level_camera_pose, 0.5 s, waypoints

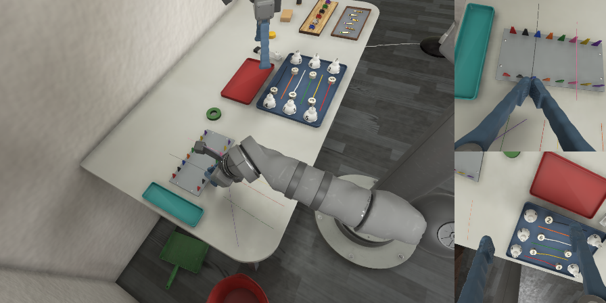R 54 448 648, 0 100 0, -2 0 100, 124. L -126 630 331, -49 81 31, 53 -1 85, 0. Camera 688, -10 84 54, 99 12 0
R513612412500600500498500600124 L469658333451581531553499585000

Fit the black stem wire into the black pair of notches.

L466662328450581531553500585000
